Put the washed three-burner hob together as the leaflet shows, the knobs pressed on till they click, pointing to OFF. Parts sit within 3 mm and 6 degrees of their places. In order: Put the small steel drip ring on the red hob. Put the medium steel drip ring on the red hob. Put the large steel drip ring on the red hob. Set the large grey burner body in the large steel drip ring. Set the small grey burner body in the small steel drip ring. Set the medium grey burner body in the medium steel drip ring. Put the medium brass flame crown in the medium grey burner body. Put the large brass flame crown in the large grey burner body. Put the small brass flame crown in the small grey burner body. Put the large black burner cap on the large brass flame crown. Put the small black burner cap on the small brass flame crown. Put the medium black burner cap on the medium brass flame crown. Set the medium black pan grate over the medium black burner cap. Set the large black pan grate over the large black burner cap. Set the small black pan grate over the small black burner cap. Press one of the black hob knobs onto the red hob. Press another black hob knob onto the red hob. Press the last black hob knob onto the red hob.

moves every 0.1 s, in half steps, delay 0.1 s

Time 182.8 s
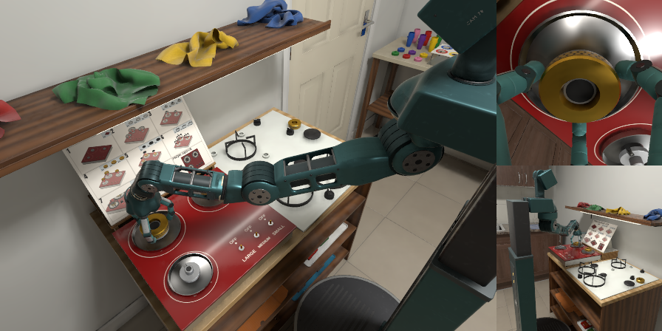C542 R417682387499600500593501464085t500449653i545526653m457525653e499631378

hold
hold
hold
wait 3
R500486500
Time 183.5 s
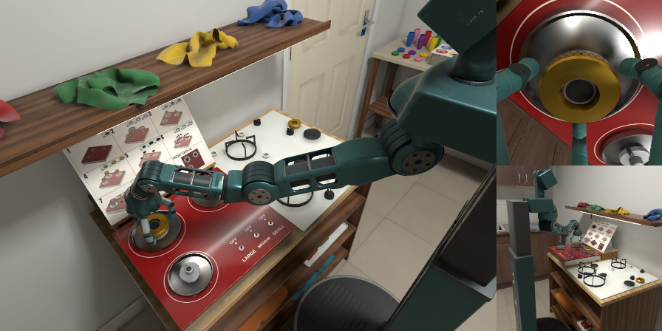C542 R417682387500600500593500464095t500444653i549528653m452528653e499631378

R503470503
R508458516502504499500
R518454534503510497500
R530456558503516497500
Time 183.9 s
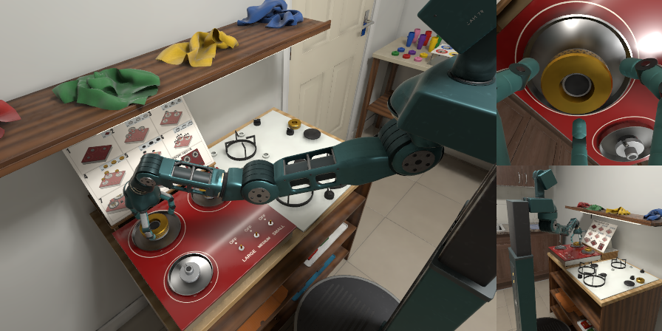C542 R419673391500600501591500460095t500444653i549528653m452528653e499631379

R542464579503520500500
R556476589504524502500
R563486588505526503500
R567496584507528505500
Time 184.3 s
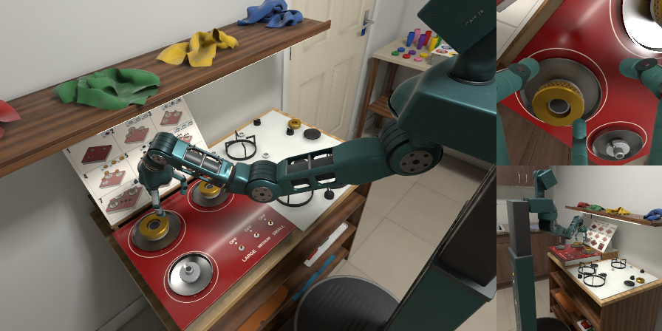C542 R429668407499600504584503447095t500444653i549528653m452528653e503640386

R569502583507528505500
R570506585507526505500
R567506587507526505500
R566506588507526505500
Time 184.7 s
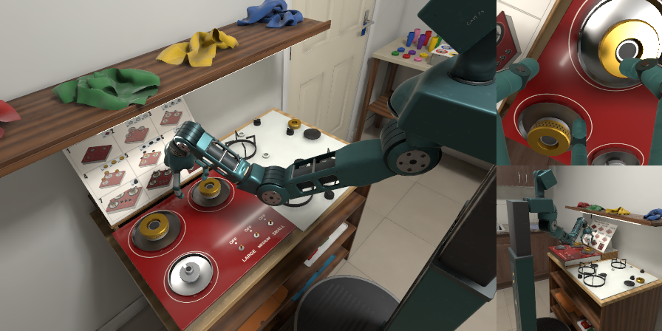C542 R445669427495599510571510430095t500444653i549528653m452528653e511651393

R561506589507526505500
R561506589507524502500
R561506589507524502500
R560504591507524502500
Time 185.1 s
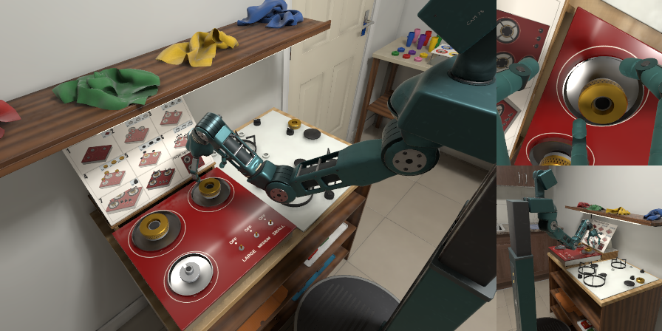C542 R457670446494599515557515419095t500444653i549528653m452528653e518656401

R560504591507524502500
R561504589508524501500
R563506588508522501500
R563506588508522501500
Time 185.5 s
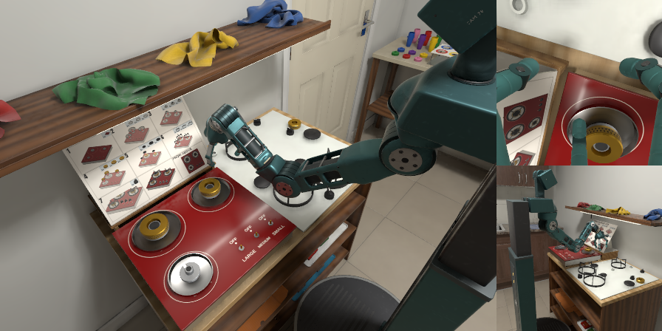C542 R470671465496598521543520412095t500444653i549528653m452528653e524659409

R562506587508522501500
R562508587510520500500
R564508587510520500500
R566510586510520500500
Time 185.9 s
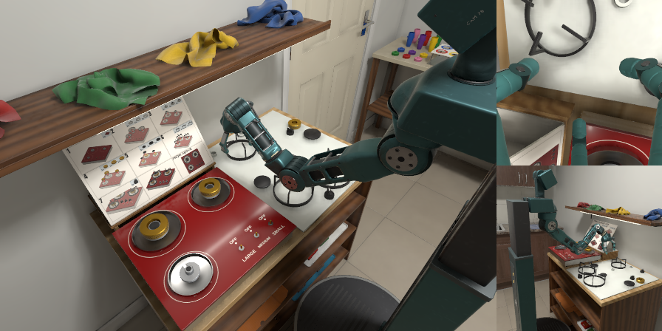C542 R482673481499596526531525408095t500444653i549528653m452528653e530660416

R565510584510518500500
R565512584510516500500
R566512583510516500500
R569514583509516498500
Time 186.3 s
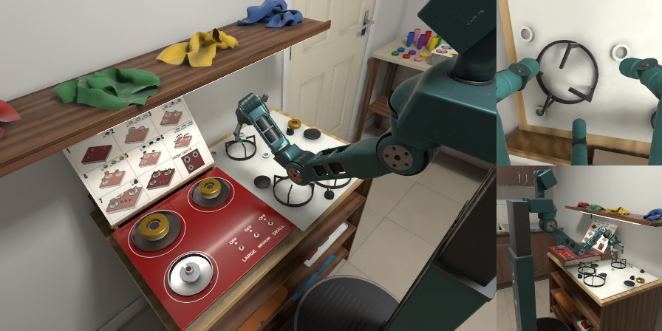C542 R497675501504594533518532407095t500444653i549528653m452528653e536660422

R568516582509516498500
R569518580509514498500
R571520579510512497500
R572520578510512497500
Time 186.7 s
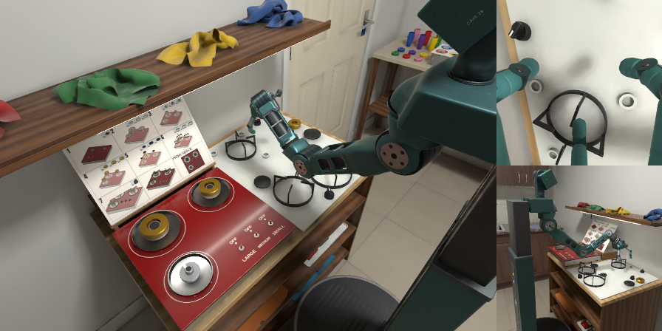C542 R510679515508592537510536407095t500444653i549528653m452528653e542659428

R573520575510512500500
R574520574510510502500
R577522574508510504500
R577520574509510505500
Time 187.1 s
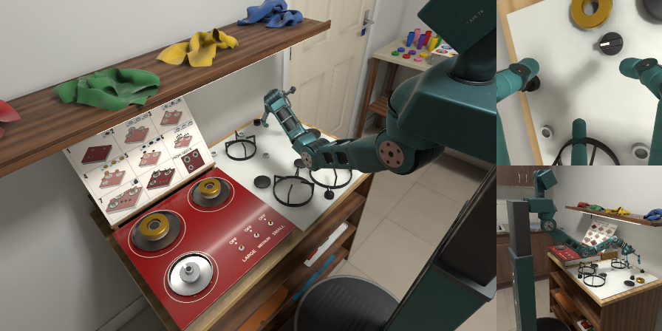C542 R525683531511590542503542409095t500444653i549528653m452528653e549657435

R574520571509510508500
R568518563508508509500
R557514556509508511500
R545510545509506511500
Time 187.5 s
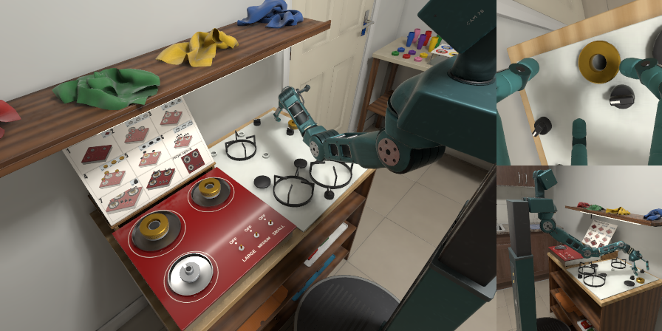C542 R541687546508588547493547412095t500444653i549528653m452528653e556652441

R534508534506504511500
R518504519
R505502506
hold
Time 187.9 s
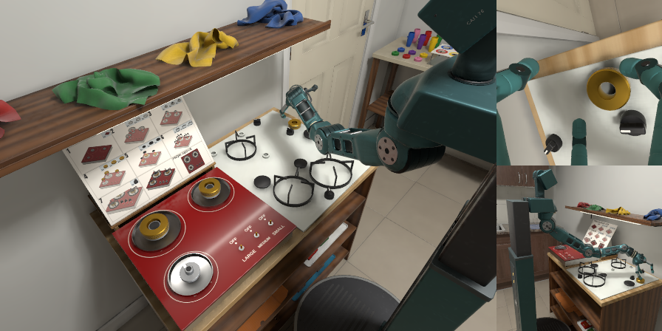C542 R544688550505587548490549413095t500444653i549528653m452528653e559650443

hold
hold
R499502493500502500500t500503500i498499500m502499500
R500508487t500505500i496498500m504498500
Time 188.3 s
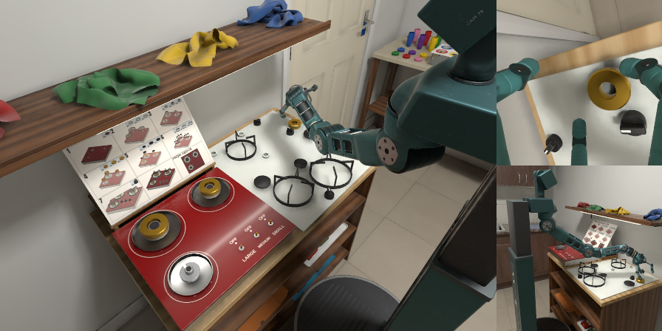C542 R544688549505587548490549413094t500445653i548528653m452528653e559651443

R500522490499502498500
R499534496t500505500i496498500m504498500
R500538500t500502500
R500538500t500506499i492495499m508495499
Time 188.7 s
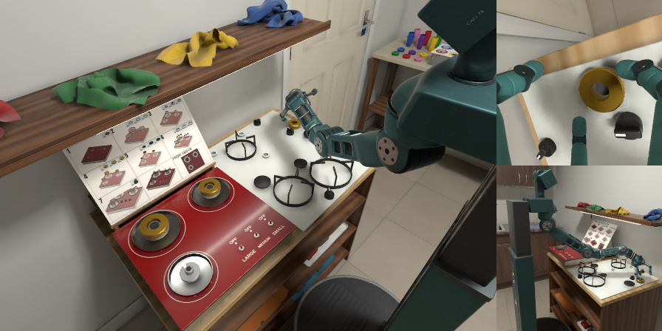C542 R544695548506588548490548413084t500450653i544525653m456525653e559652442

R500530500t500501500i498499500m502499500
R500518500
R500508500
R500506500t500499500
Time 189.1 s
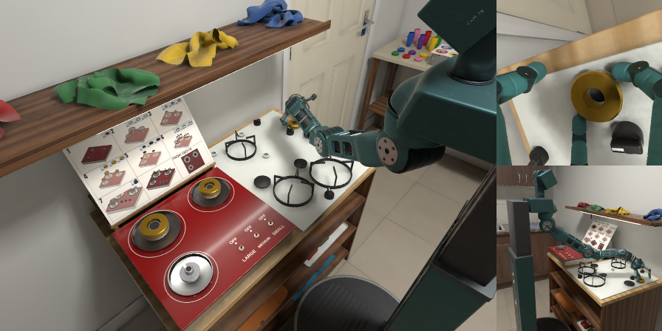C542 R544699548506588548489548413080t500451653i542524653m458524653e559652442

hold
hold
hold
Rt500506500i495497500m505497500
R500502500t500511500i490494500m510494500
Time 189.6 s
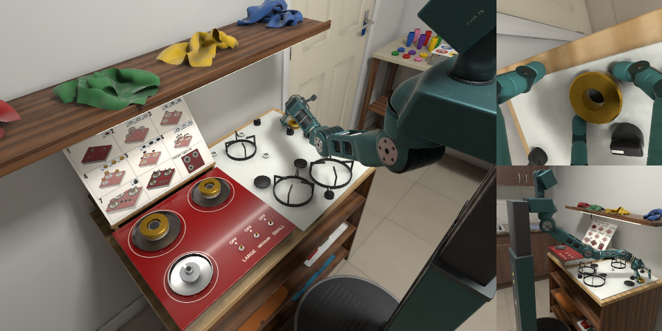C542 R544699548506588548490548413076t500454653i540523653m460523653e559652442

Rt500512500i490494500m510494500
Rt500500499i499499500m501500500
Rt500500499i495497498m505497498
Rt500504498i489494496m511494496
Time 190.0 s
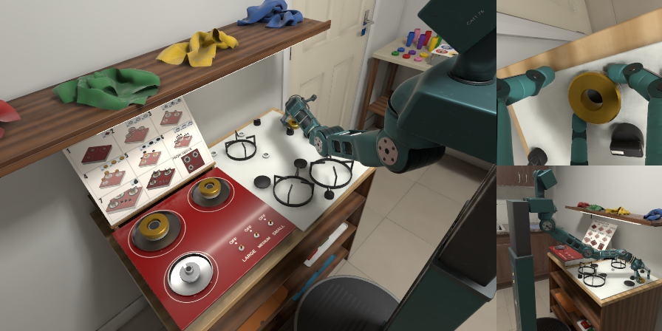C542 R544699548506588548490548413068t500459652i537521653m463521653e559652442

Rt500510498i485491496m515491496
Ri486492496m514492496
Rt500504499
hold
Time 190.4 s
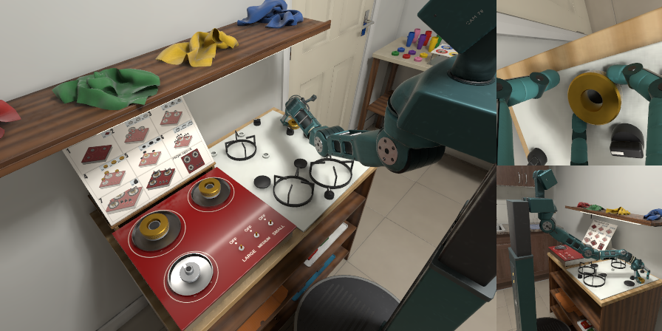C542 R544699548506588548490548413060t500468650i536521652m464521652e559652442

hold
R500496500
R498484501
R498468501
R490448500
R479436494502500499500
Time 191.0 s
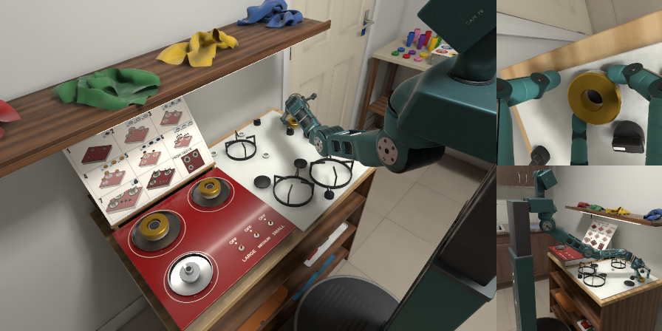C542 R544695548506588548489548413060t500468650i536521652m464521652e558652442

R459426482503496497500
R443426469502494499500
R431432458502490499500
R425438450502488499500
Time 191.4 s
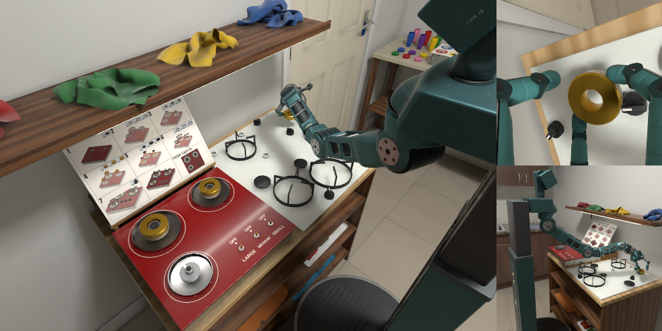C542 R533679543505587550493550414060t500468650i536521652m464521652e553653440

R425450440502488499500
R425456438502486499500
R425460432500486500500
R427462428500486500500
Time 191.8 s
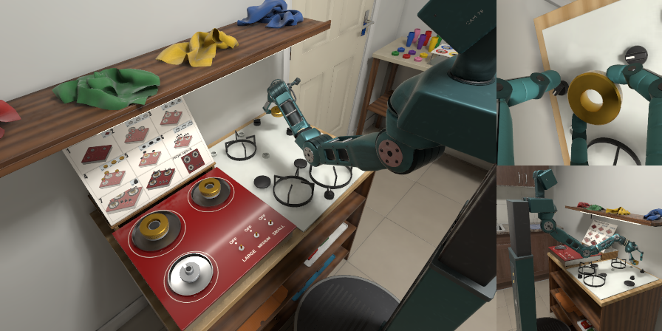C542 R517669530501586551502551414060t500468650i536521652m464521652e547657433

R432466424500486500500
R435470419500484500500
R440474415500484500500
R443476412500484500500
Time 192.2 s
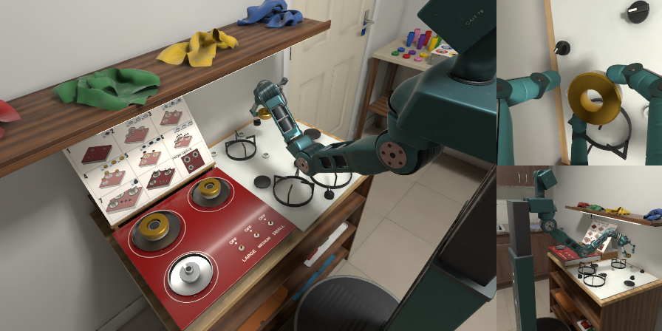C542 R503663514495586551512552415060t500468650i536521652m464521652e541660426

R446478410500484500500
R450478409498484501500
R453482406497484500500
R456484404497482500500
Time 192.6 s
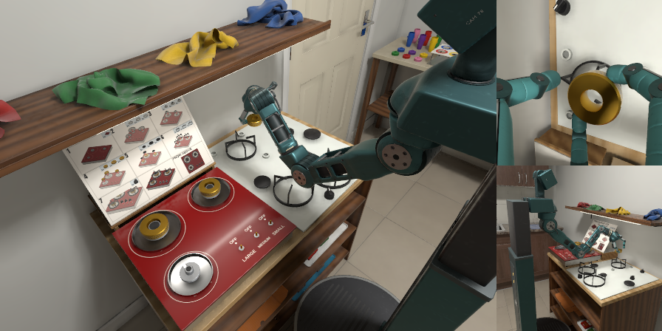C542 R493659497489586551520552417060t500468650i536521652m464521652e537664417

R458488402498482501500
R459488401498482501500
R464490400498480501500
R465490399498478501500
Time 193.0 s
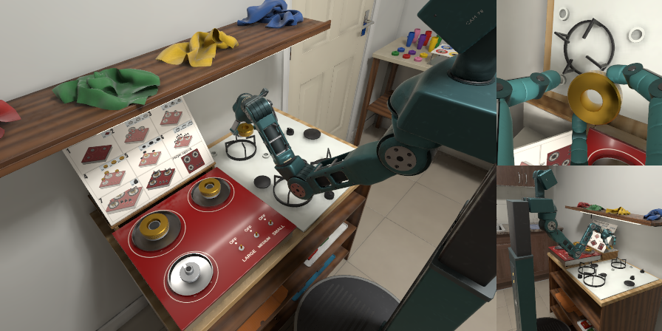C542 R484657474482586548532551420060t500468650i536521652m464521652e534668408

R465494399497478500500
R465494399497478500500
R468496399497478500500
R468498399498476501500
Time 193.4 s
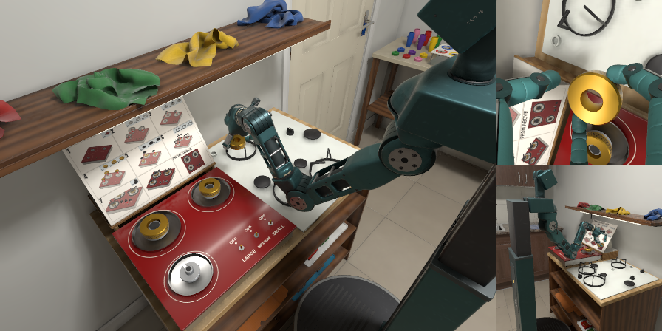C542 R477656453474586544544551426060t500468650i536521652m464521652e532670399

R467500398498476501500
R467500398497474500500
R465502399497474500500
R464502400497474500500
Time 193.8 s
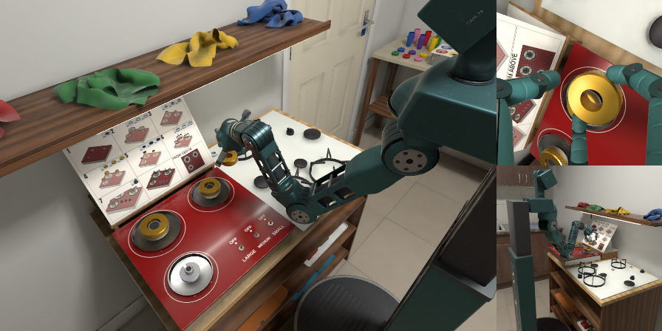C542 R470656434467586538555550433060t500468650i536521652m464521652e530672389

R464504400497474500500
R461506400499474498500
R459508401500474500500
R458508402500474500500
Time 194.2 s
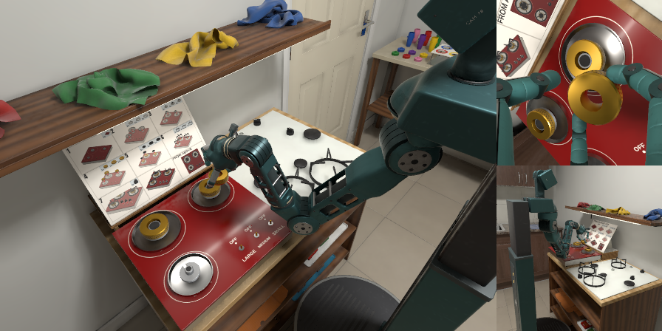C542 R461657410461587531568550446060t500468650i536521652m464521652e529673380

R459508401500474500500
R459510401500476500500
R464512400500476500500
R468514399499476498500
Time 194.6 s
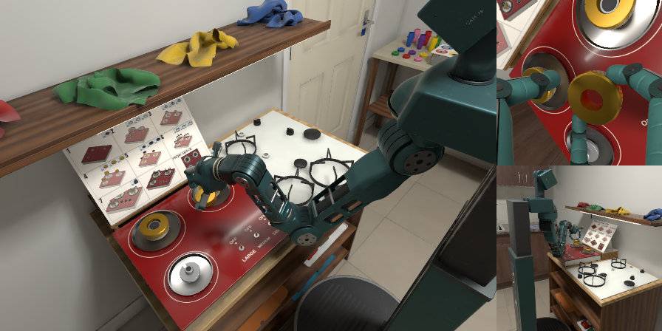C542 R453659390456587524576550459060t500468650i536521652m464521652e529672371

R473516398499476498500
R477518397500476500500
R484520396500476500500
R488524398500478500500
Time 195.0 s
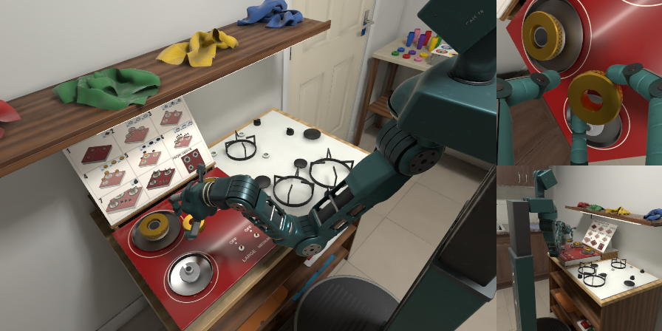C542 R448663368454587516583549473060t500468650i536521652m464521652e530672363

R491530411500480500500
R495536429499482498500
R499538454497488500500
R501534479
